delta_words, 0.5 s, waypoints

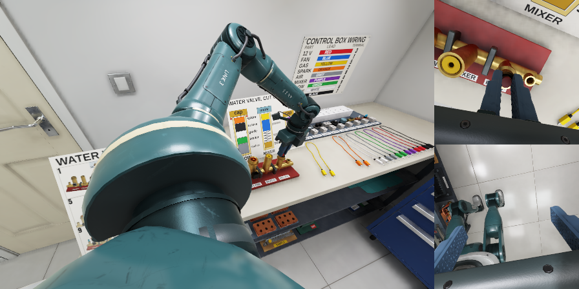R 355 166 -259, 0 100 0, 33 0 -95, 110. L 272 419 480, -6 99 11, 89 0 46, 13. Base. Head 71 38. Camera 533, 0 62 79, 100 0 0

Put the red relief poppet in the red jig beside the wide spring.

R right 0 L down 1 near 1 tipaway 0 open 10 B500500500 E496500
